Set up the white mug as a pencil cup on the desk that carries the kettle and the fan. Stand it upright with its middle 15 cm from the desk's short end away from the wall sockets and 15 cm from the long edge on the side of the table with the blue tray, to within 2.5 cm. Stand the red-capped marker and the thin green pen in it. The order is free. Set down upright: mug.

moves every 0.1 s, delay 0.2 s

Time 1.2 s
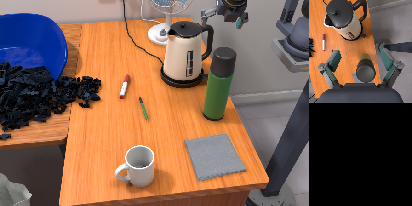C543 R550603448496585552600506498096e606506438

hold
R498501499500499500500
R492504494499495499500
R482509487497488498500
R470514478495480498500
R460520468494472497500
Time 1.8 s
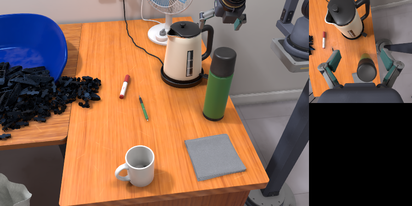C543 R546605445493586550600505507096e603507436

R453525458494464497500e471511481
R448529449494458498500e469514475
R447531441495453500500e467519473
R449534434497450502500e466523471
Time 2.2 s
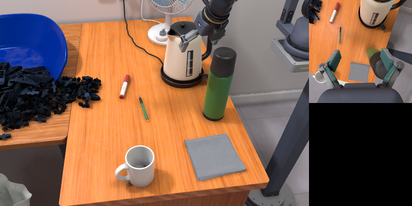C543 R526615428475591534584503555096e590512428

R453535429498448504500e468527469
R460535428499448506500e471529469
R469533430500450508500e476531469
R478531434500454510500
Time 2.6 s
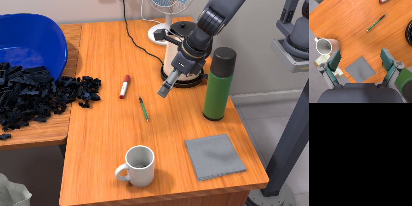C543 R505631398457590505522506597096e575523416

R486527441500459510500
R493523451501466509500
R497518462500474508500e494521480
R498511475500482506500e496514487
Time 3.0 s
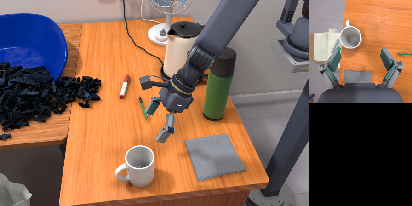C543 R498643373451584477462503592096e567536404

R499505487500491504500e498507494
Re500502498
hold
hold
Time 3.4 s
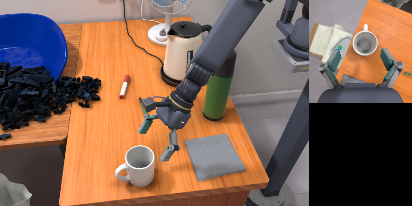C543 R497646366450581469447500585096e566540401

R496508501
R492517501
R489524501
R488526499
R489524499
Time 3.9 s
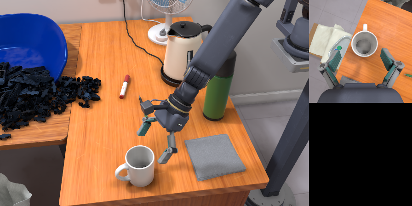C543 R495651366450581469447500585096e563546400

R491520498
R492518497
R493518496500499500460
R493517497500499500460
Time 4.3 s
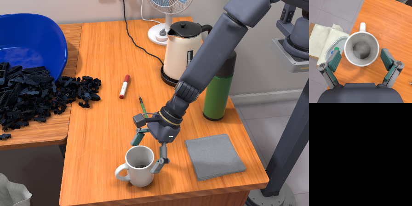C543 R490662365450581469447500585096e558555398

R494514497500500500460
R497508498
R499502500500500500460
R500500500500500500460
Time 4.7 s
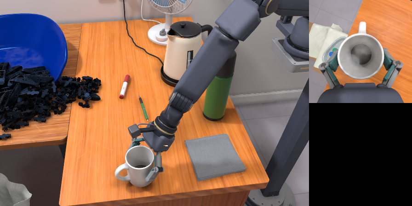C543 R488668364451581469446500584087e556561398

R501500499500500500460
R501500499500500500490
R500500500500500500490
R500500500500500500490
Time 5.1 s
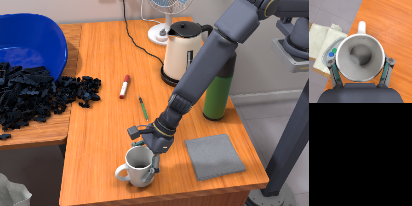C543 R488668364451581469446500584076e556561397

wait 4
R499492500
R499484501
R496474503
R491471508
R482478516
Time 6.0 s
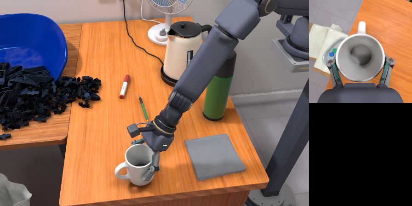C543 R487664364451581469446500584077e556556401

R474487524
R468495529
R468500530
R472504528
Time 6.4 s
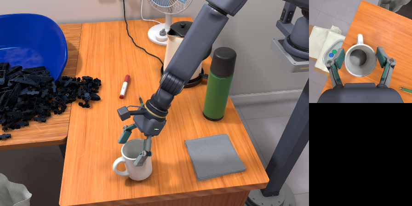C543 R479655372451581469446500584079e548554419

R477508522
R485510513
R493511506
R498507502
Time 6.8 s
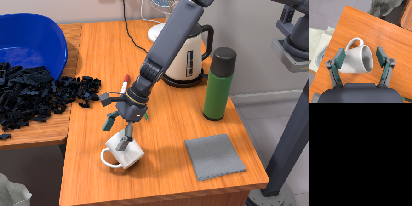C543 R467657383451581469446500584078e541563434

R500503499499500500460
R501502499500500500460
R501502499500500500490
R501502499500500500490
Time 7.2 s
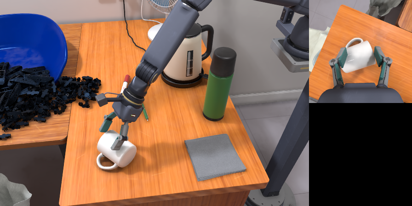C543 R466659384450581468446500584068e541565435

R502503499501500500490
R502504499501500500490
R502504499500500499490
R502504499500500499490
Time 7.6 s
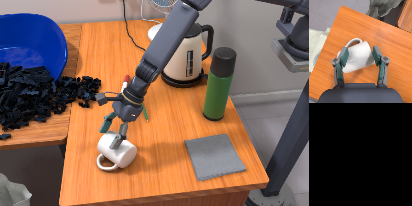C543 R466659384450580468446500584062e541564434

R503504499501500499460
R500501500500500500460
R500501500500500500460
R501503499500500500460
